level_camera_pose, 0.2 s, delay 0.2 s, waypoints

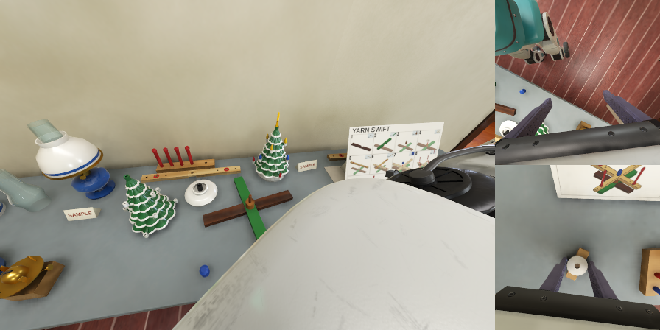R 487 588 295, 0 100 0, 100 0 -1, 51. L -374 245 -137, 0 100 0, -70 0 -72, 128. Base. Head -46 43. Camera 606, 0 68 73, 100 0 0
R622647324500600500600500499051 L407561216500600500430500428128 B500500500 E500500

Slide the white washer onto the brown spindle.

R621643324500600500600500499035
